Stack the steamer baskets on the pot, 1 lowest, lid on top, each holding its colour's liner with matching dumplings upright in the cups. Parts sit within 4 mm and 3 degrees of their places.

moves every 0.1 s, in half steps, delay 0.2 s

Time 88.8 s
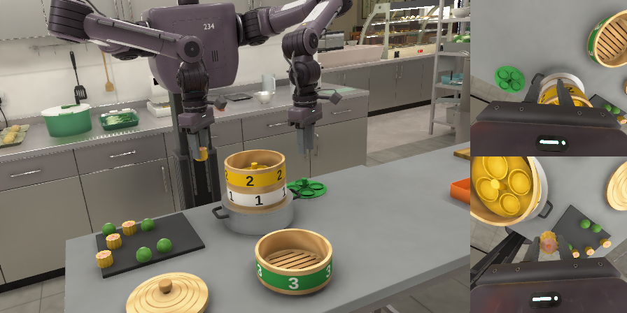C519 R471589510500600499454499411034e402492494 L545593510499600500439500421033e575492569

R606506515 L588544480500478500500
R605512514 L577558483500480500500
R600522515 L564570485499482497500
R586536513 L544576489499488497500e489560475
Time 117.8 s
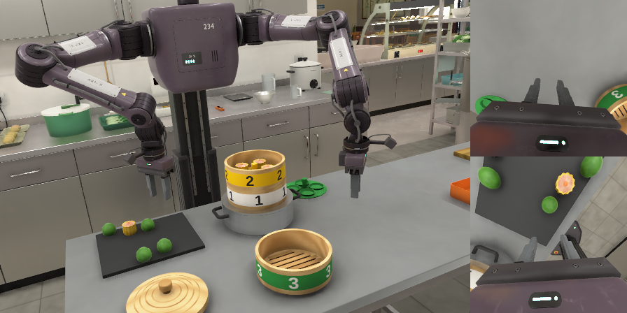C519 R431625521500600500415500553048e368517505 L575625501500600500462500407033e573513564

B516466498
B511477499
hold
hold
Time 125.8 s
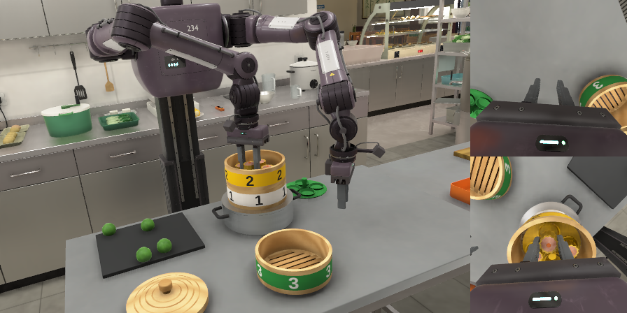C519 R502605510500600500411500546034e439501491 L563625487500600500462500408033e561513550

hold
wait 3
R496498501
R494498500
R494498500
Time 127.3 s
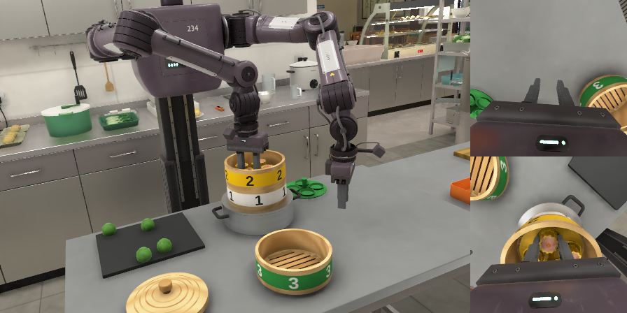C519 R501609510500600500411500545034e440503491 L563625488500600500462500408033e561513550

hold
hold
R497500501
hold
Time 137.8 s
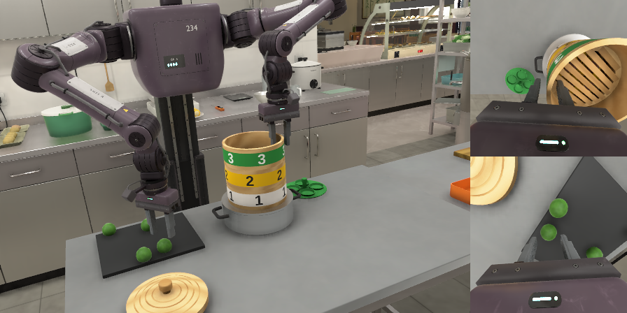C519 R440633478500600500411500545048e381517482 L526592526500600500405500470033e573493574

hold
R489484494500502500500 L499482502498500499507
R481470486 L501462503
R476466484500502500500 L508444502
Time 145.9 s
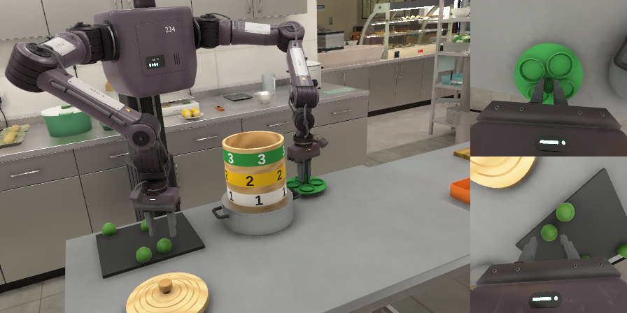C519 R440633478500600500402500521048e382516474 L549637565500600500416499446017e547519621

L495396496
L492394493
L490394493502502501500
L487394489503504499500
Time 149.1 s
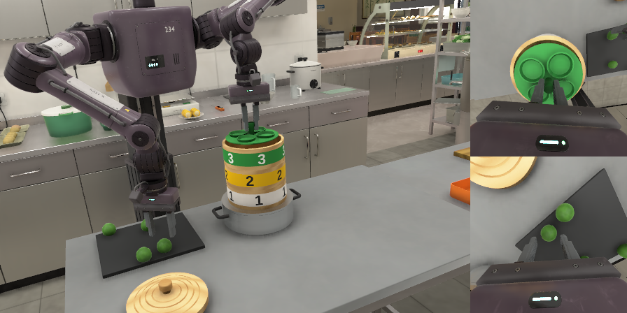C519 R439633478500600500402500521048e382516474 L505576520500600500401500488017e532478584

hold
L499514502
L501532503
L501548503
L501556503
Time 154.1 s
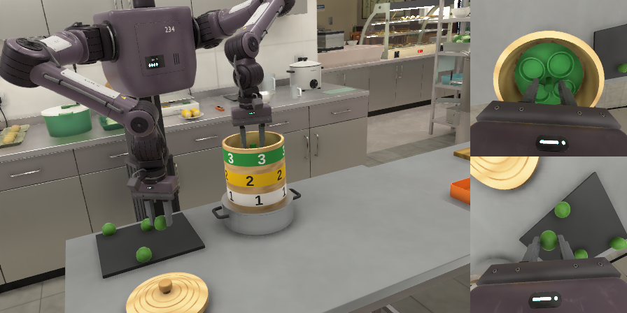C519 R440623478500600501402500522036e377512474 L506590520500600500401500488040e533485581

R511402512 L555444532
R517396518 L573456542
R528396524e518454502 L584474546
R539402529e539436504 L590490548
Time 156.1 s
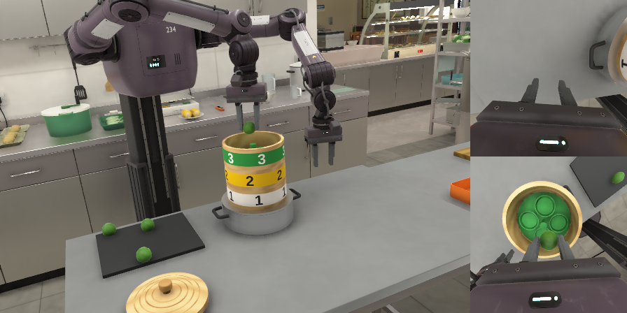C519 R505579526499600500402499522036e438484502 L562621548500600500401500488040e547508608

R501530504 L496502499
R496516501
R496506499 L497498501
hold
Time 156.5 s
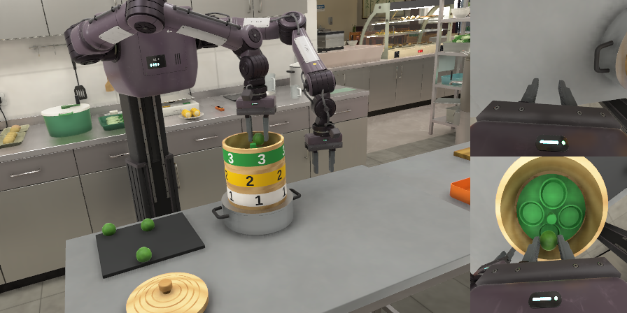C519 R510588529500600501402500522036e444491506 L562625548500600500401500488040e547511607

hold
hold
R496498501
hold
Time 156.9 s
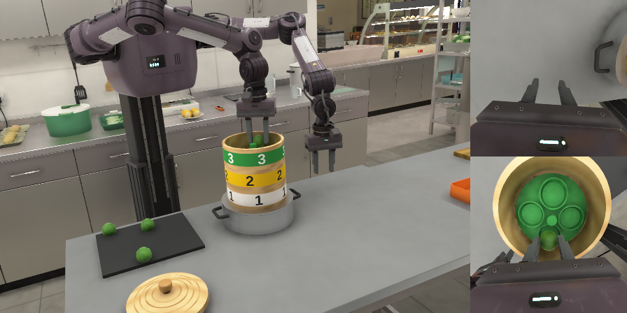C519 R510589529500600500402500522036e444491506 L562625548500600500401500488040e547511607

L494496500
R494498500 L494496498
hold
hold
L496498501
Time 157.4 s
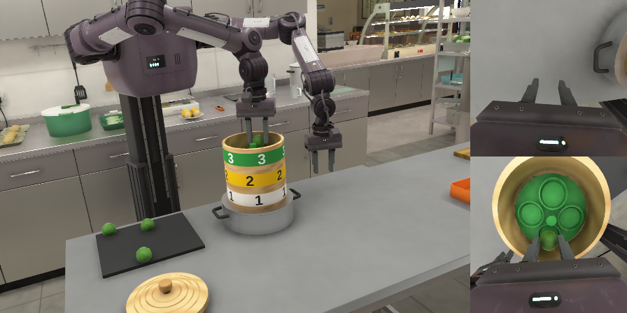C519 R510589529500600501402500522036e444491505 L562625548500600500401500488040e547511607

hold
R497504501
R497520503
R495528503
R496518501
R498508499498500499512
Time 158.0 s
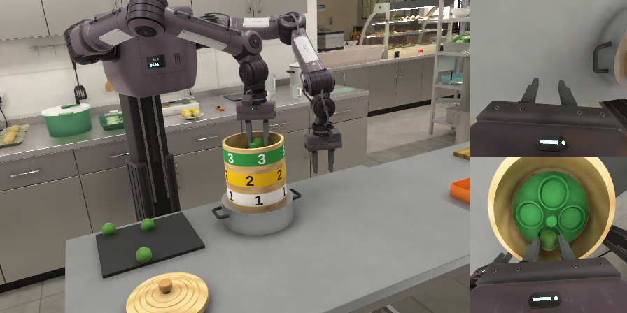C519 R509593530500600501402500522036e445493506 L562625548500600500401500488040e547511607

hold
hold
hold
hold
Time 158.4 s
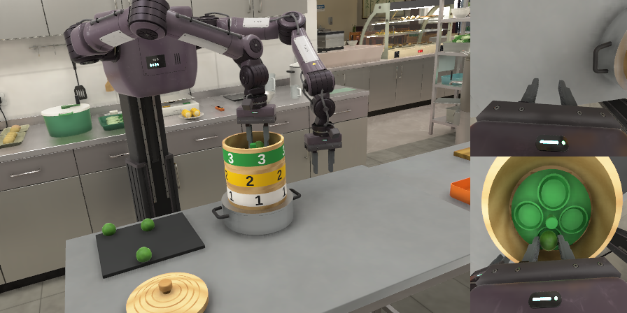C519 R510594529500600500402500522043e445494506 L562625548500600500401500488040e547511607

hold
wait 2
R496478501
R494456498
R485438493
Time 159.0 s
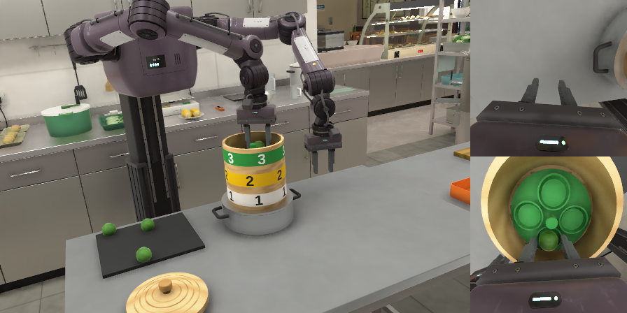C519 R510595529500600500402500522048e445494506 L562625548500600500401500488040e547511607

R470428488
R443434474
R419450459
R403472454
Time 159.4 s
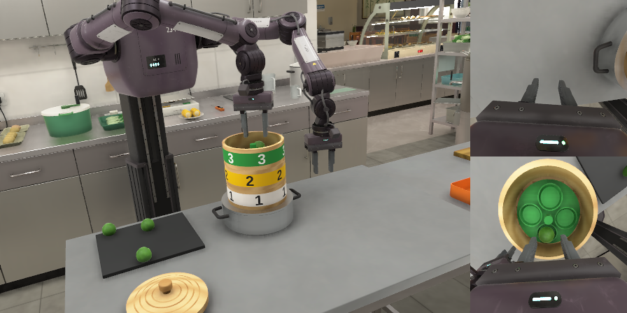C519 R506580527500600500402500522048e437485500 L562625548500600500401500488040e547511607

R397490454
R396500458
R394508464e413498456
R394512470e410500461
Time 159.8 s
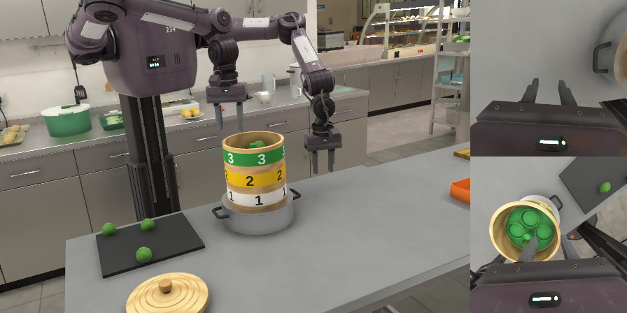C519 R484575517501600500402501522048e417482486 L562625548500600500401500488040e547511607

R393512474e408506466
R391512480e407506475
R389516486
R392526489
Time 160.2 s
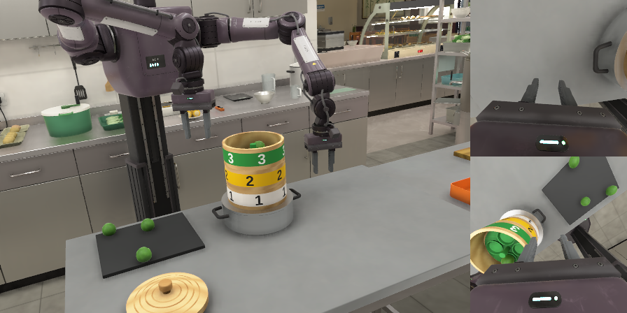C519 R464577511501600500402501522048e401482480 L562625548500600500401500488040e547511607

R399540493
R408558498
R420572502
R436586503
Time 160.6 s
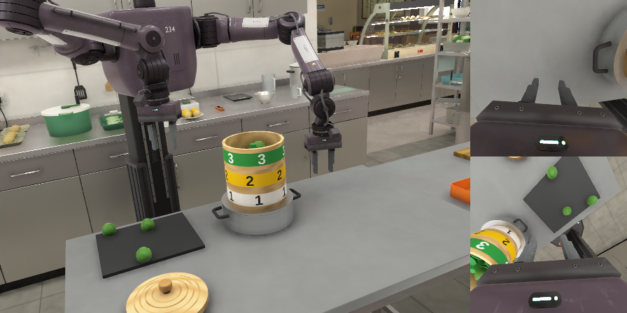C519 R441584509501600500402501522048e380487477 L562625548500600500401500488040e547511607

R449594501e464572495
R462600500e472586497
R472604502e479586500
R480596502e493568502
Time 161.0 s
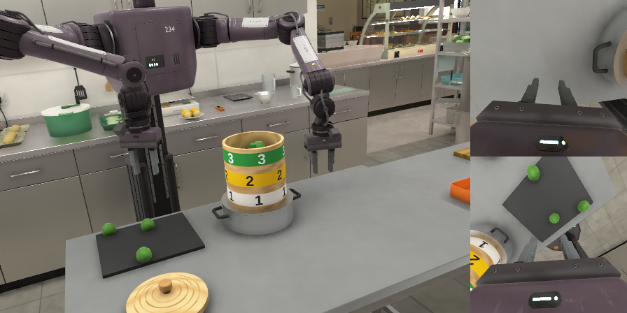C519 R426602509500600500402500522048e369500476 L562625548500600500401500488040e547511607

R487586502e506550502
R493568502e512536502
R497552501e508532502
R499532502e501524503
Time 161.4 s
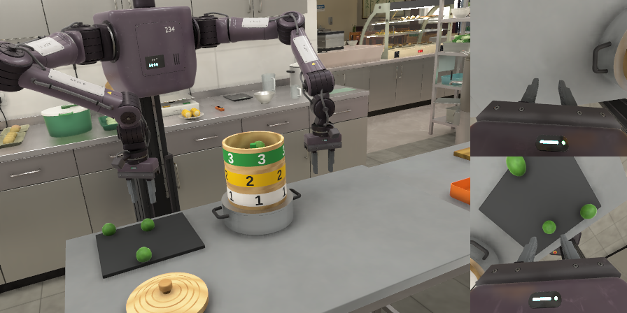C519 R421626509500600500402500522048e367518477 L562625548500600500401500488040e547511607

R499516502e497518503
Re499508502
R497500501
hold
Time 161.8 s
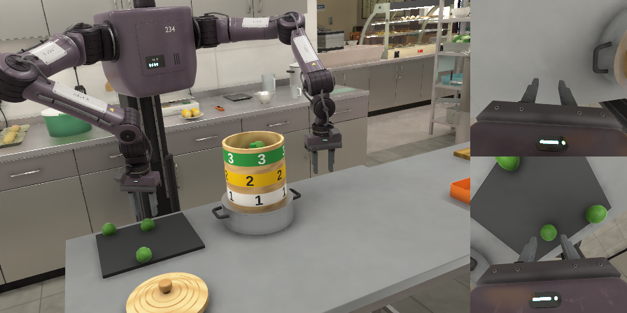C519 R421633509500600500402500522048e367522477 L562625548500600500401500488040e547511607

hold
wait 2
R501500503
hold
hold
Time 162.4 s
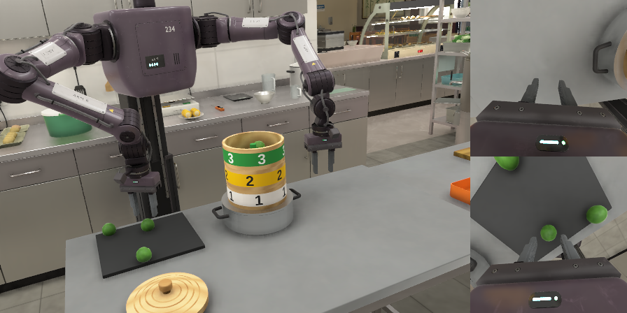C519 R421633509500600500402500522048e367522477 L562625548500600500401500488040e547511606

hold
R500512500
R498526499
R497530501
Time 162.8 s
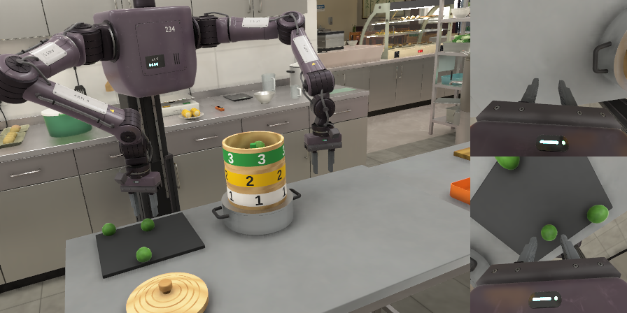C519 R421633509500600500402500522048e367522477 L562625548500600500401500488040e547511606

R499528502
R497526501
R497522501
R498512499
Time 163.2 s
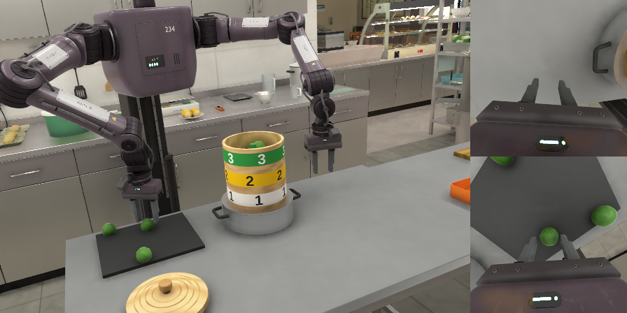C519 R421640509500600500402500522048e370526478 L562625548500600500401500488040e547511606

R500502500
hold
R499498502500498500488
hold
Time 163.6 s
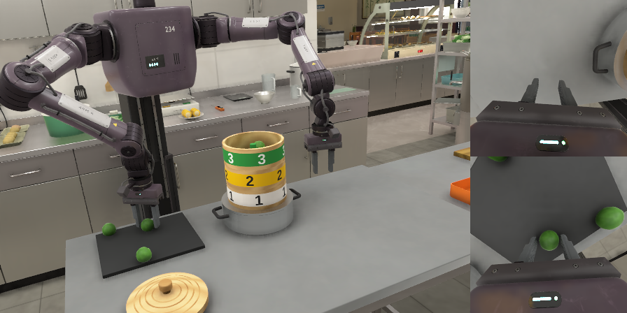C519 R421642509500600500402500522048e370527478 L562625548500600500401500488040e547511606

hold
R497500501
hold
hold
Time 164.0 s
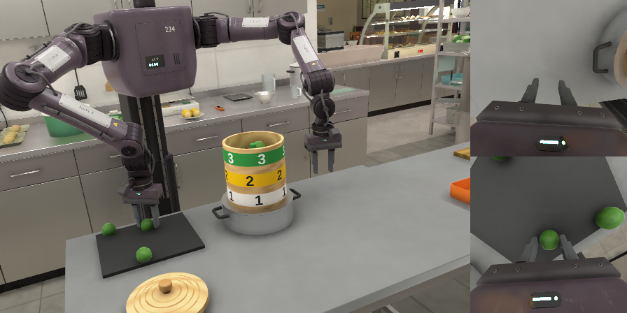C519 R421642509500600500402500521039e370527478 L562625548500600500401500488040e547511606

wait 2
R498498499
R498488499
R499474502
R501458503
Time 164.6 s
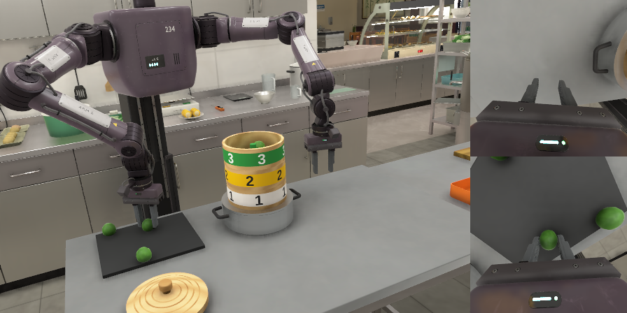C519 R421642509500600500402500521036e370526478 L562625548500600500401500488040e547511606

R499448502
R499454502e491476495
R499466502e499480496
R500478500
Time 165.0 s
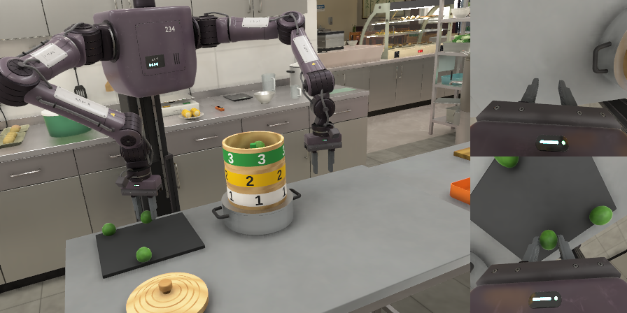C519 R422634509500600500402500521036e367523477 L562625548500600500401500488040e547511606

R500488500
hold
R499498502
hold
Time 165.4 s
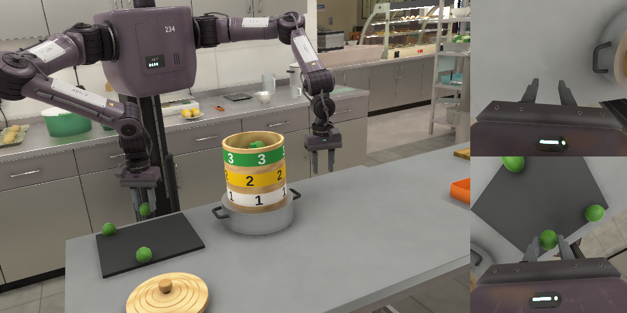C519 R422629509500600500402500521036e367520477 L562625548500600500401500488040e547511606

hold
R499480502
R502460501
R508440501
R516426503
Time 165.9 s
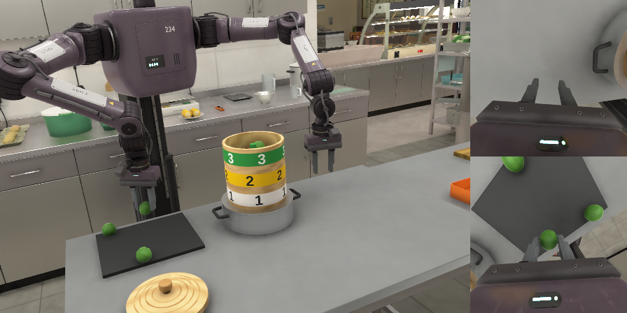C519 R422626509500600500402500521036e366518477 L562625548500600500401500488040e547511606

R533416502
R547412503e546458487
R560416504
R568424503e576436491
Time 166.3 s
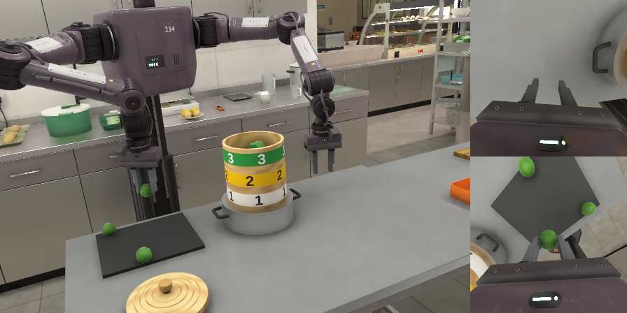C519 R428609509500600500402500521036e370510475 L562625548500600500401500488040e547511606

R575430503e584418500
R578436504e580422507
R582440505e575434514
R587444503e577432522
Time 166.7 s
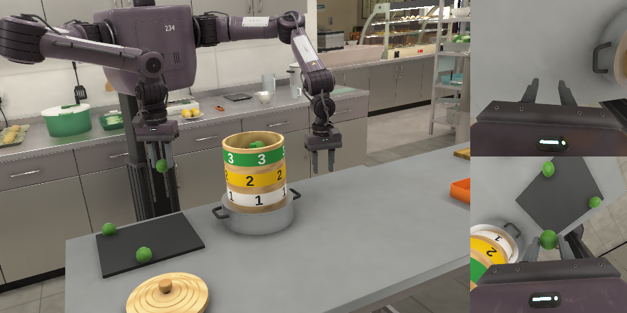C519 R442594509500600500402500521036e383499474 L562625548500600500401500488040e547510606

R587448503e575444528
R587448503
R589450503
R589456503e569462541
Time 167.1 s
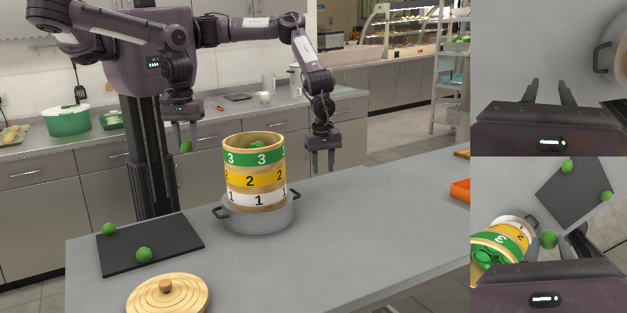C519 R461582510500600500402500521036e400484479 L562625548500600500401500488040e547511607

R592464502e573464548
R594476503e576488545
R590508501e580514540
R580540500e576532537
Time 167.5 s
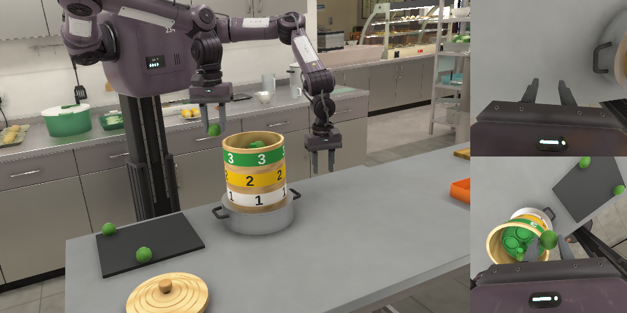C519 R482572510500600500402500521036e416477488 L562625548500600500401500488040e547511607

R552562500
R527572500
R508566501e523554499
R498554499e512544495
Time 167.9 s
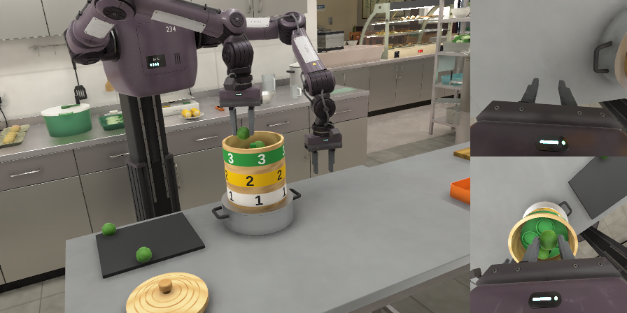C519 R500579510499600500402499521036e431482495 L562625548500600500401500488040e547510607

R496540501
R496528501
R497518501
R497510501500500500512
